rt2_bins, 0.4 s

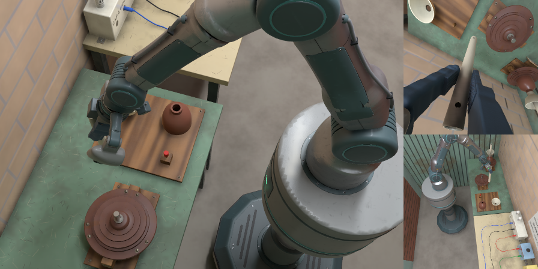R 589 86 1096, 40 8 -91, -22 97 -1, 22. Camera 270 490 2063, 8 -43 -90, -97 -24 3

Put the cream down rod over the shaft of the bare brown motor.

0 113 166 126 128 128 103 254
